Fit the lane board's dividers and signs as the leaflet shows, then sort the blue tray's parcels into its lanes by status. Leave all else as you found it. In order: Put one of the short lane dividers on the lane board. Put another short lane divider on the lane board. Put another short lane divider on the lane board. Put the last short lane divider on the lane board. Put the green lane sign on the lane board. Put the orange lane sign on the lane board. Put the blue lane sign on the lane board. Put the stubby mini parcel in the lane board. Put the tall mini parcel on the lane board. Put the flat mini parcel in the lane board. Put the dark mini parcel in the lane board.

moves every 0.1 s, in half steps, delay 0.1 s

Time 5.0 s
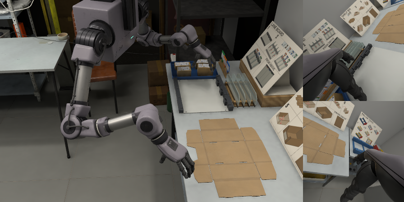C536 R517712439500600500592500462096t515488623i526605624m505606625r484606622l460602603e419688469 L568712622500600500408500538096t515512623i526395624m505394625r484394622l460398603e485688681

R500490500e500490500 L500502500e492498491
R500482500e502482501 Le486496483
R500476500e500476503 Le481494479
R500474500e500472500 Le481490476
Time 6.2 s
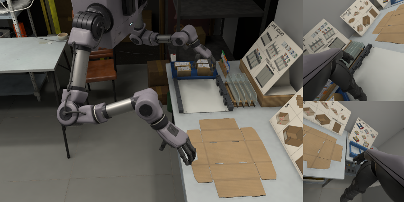C536 R517692439500600500592500462096t515488623i526605624m505606625r484606622l460602603e419668469 L568712622500600500408500538096t515512623i526395624m505394625r484394622l460398603e474677667

R500470500e500468500 Le489476482
R500474500e500474500 Le490480487
R500480500e500478500 L500498500e493484489
R500484500e500484500 Le495488493
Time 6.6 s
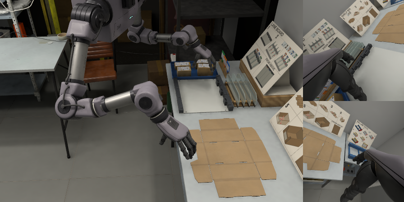C536 R517686439500600500592500462096t515488623i526605624m505606625r484606622l460602603e419663469 L568712622500600500408500538096t515512623i526395624m505394625r484394622l460398603e472673665

R500492500
hold
hold
hold
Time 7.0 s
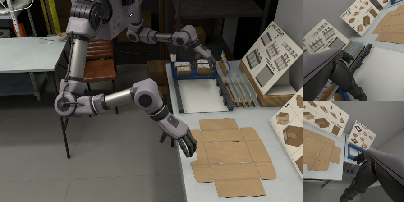C536 R517684439500600500592500462096t515488623i526605624m505606625r484606622l460602603e419661469 L568712622500600500408500538096t515512623i526395624m505394625r484394622l460398603e472672664

L506498500500496500500t500497501i500503501m500503500r500503500l500502501
L511496499500490500500t500494501i499506501m500507500r501507500l501505502
L518496497500480500500t500491501i499509501m500509500r501509500l501507503
L525496495500472500500t500490500i499509500m500510500r501510500l501506503
L531494495500468500500t500495500i500504500m500505500r500505500l501505503
